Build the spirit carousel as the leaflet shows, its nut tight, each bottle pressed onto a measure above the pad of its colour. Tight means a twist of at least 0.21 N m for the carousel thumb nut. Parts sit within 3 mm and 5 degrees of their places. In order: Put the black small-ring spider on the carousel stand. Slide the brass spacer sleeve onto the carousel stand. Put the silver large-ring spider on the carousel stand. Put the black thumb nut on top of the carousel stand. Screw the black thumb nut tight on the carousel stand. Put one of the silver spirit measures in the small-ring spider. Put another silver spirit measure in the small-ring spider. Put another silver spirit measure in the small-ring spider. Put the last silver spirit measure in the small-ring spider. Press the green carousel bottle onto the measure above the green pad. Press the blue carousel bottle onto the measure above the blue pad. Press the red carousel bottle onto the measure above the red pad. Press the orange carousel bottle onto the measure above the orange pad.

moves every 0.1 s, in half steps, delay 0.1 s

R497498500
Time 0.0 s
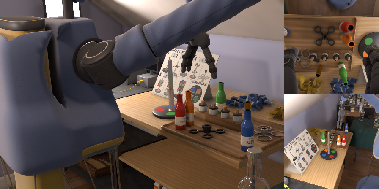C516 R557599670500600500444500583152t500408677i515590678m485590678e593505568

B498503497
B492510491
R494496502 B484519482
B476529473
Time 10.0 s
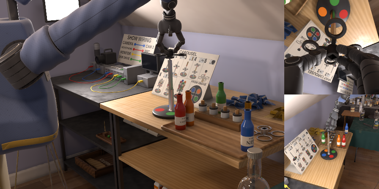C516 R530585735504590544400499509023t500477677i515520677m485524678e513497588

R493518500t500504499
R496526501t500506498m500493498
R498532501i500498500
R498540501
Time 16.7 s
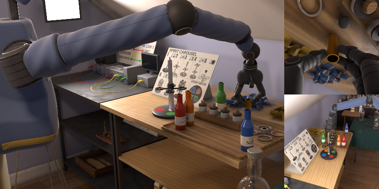C516 R615638686508594533402501520020t500479676i515521678m485521678e526530584

R496486501i500490497m500489497
Rt500512496m500490497
Ri500491497
R496494501t500511496
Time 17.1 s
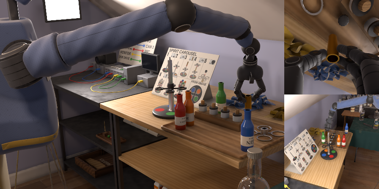C516 R615636686508594533402501520020t500479676i515521678m485521678e526529584

R490476503500502500500
R476456505500504500500m500491497
R450436513498508501500t500510496
R424428519498514501500e483452478
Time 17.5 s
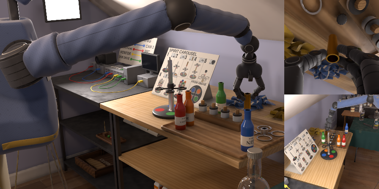C516 R612630687508594533402501522020t500478676i515521678m485521678e525525581

R401428524498518501500
R388434527500518500500
R379448528503516500500
R374460529504512499500e486478458
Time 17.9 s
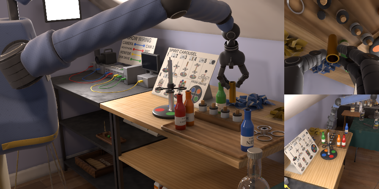C516 R592617691513594532406502534020t500478676i515521678m485521678e520515571

R371468531504510499500e488480467
R373464537507508500500e489480478
R384450549506506501500
R397434559
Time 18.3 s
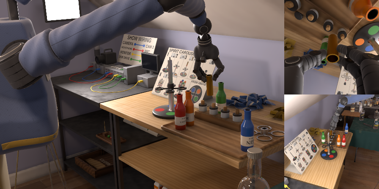C516 R566610698517592535409501541020t500478676i515521678m485521678e517509566

R411422569
R422412573497498502500e481448562
R432406576495498504500e475442574
R437402577494496505500e471442579
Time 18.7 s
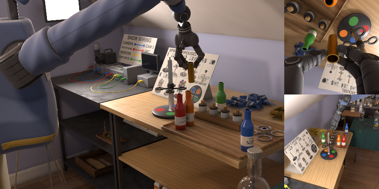C516 R548594712517592534409501541020t500478676i515521678m485521678e513498578

R440406577494496505500e469446578
R443410575495496504500e467448580
R449422568496498501500
R456438558496498501500
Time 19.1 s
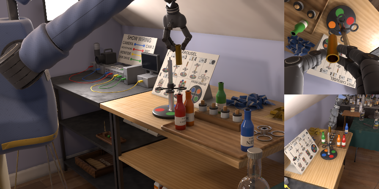C516 R537575727514594531408500539020t500478676i515521678m485521678e505486594

R465464546497498502500
R475484534
R486496518
R492496506500498500500
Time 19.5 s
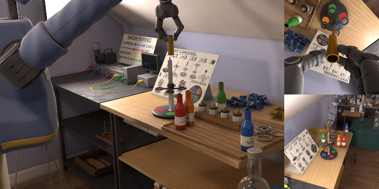C516 R530569736512595529408500538020t500478676i515521678m485521678e503484602

R496496501
hold
hold
R494502502498500501500
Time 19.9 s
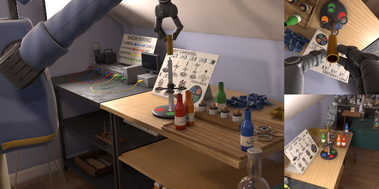C516 R530569736512595529407500538020t500478676i515521678m485521678e503483602

R493506500497500502500
R493514500
R496522501
R498530501
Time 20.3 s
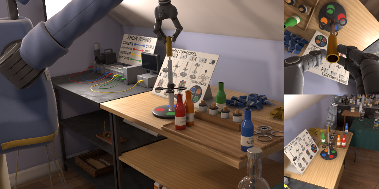C516 R529572736511595528407500538020t500478676i515521678m485521678e504485602

R498534501
R497542502e514522505
R496550501e515524504
R496562501e522534503
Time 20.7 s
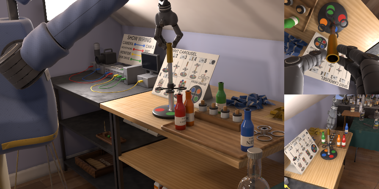C516 R529581736511596528407500538020t500478676i515521678m485521678e506489603

R496572501e528542504
R498580501e528546507
R497578500
R496570501
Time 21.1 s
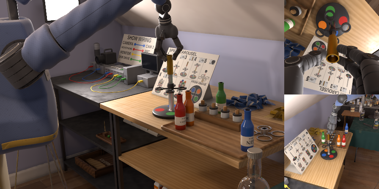C516 R529598735511596527407500538020t500478676i515521678m485521678e512497604

R496554501
R496530501
hold
hold
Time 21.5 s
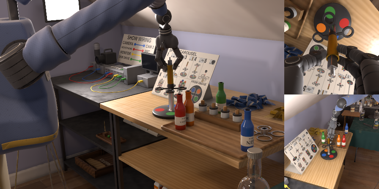C516 R529605736511595528407500538020t500478676i515521678m485521678e514502604

hold
R498498501
Rt500505499i500496499m500495499
Rt500499500i500499500m500499500
R497496502t500498500i500501500m500501500
Rt500498500i500503500m500503500
Rt500497500i500504500m500504500
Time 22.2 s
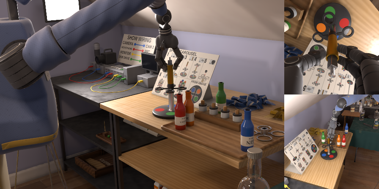C516 R529605736511595528407500538025t500476676i515522678m485523678e514502604

Rt500494500i500508500m500507500
Rt500494500i500506500
hold
hold
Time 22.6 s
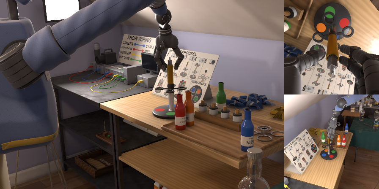C516 R529605736511595528407500538037t500469677i515529678m485529678e514502604

R497474500t500499500i500501500
R499450498e486474498
R505428496498500501500
R508424491496498501500
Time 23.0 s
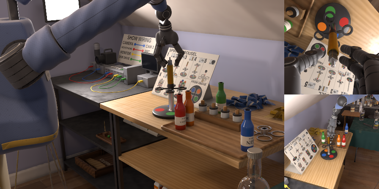C516 R530597735511596528407499538039t500469677i515530678m485530678e511497603

R524430479492494503500
R539444466491490504500
R559472446488490504500e490482487
R573496428488490504500e497490482
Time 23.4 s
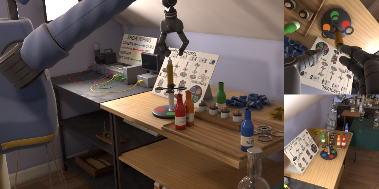C516 R538586727507597522405499532039t500469677i515530678m485530678e508491601

R583516413490494503500e506504471
R586528408491498502500t500499500i500501500m500501500e512514463
R585536407493500500500e516522461
R585540409493502500500t500498500i500502500m500502500e517526462
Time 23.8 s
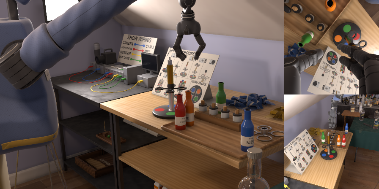C516 R556591708504599517404499529040t500468677i515531678m485531678e510492592

R583548413e519530468
R584552415494500499500
R582556416493500500500
R583560421493500500500t500499500i500501500m500501500
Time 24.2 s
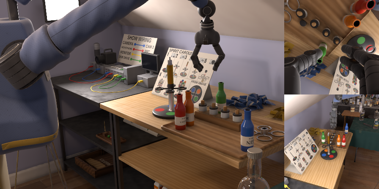C516 R574602690503599513404499530043t500467677i515532678m485532678e513498585

R583564423493500500500
R583566423493500500500t500499500i500501500m500501500e521540502
R581568425493500500500i500501500
R583568428493498498500
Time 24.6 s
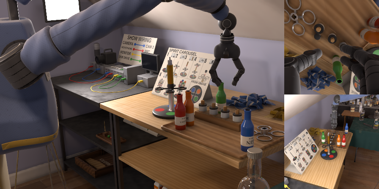C516 R592616673501600509404498529045t500466677i515533678m485533678e518506585

R582572429493498498500e533576510
R582572429492500499500e533580520
R579576429493500500500
R575574437494498499500e528580531
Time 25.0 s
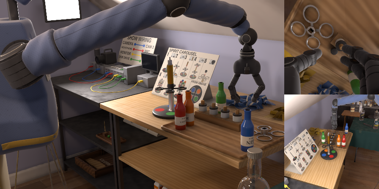C516 R610632658500600504404499529045t500465677i515533678m485533678e523520588

R564572445494498499500e526588528
R553566453493500498500
R536556468
R520542483
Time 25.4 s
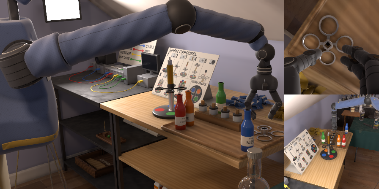C516 R622647648499600501404499528045t500465677i515533678m485533678e527534592

R506522495
R500506500499500498500
hold
hold
